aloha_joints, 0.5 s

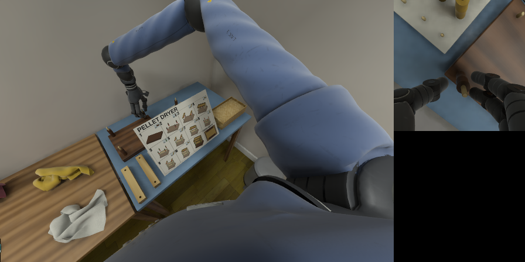R joints 104 2 -121 77 -64 23 13, 831 103 866, -6 -1 -100, -88 47 4, 36, tips 0 -30 177, 15 29 179, -15 29 178. Torso joints 674. Base. Camera 129 -27 1481, 57 -20 -80, -33 -94 0
[1.810, 0.039, -2.118, 1.351, -1.120, 0.393, 0.235, 0.24, 0.000, -0.030, 0.177, 0.015, 0.029, 0.179, -0.015, 0.029, 0.178, 0.674, 0.000, 0.000, 0.000]

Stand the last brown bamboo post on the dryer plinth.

[1.891, 0.089, -2.110, 1.394, -1.148, 0.440, 0.213, 0.24, 0.000, -0.030, 0.177, 0.015, 0.028, 0.179, -0.015, 0.029, 0.178, 0.675, 0.000, 0.000, 0.000]
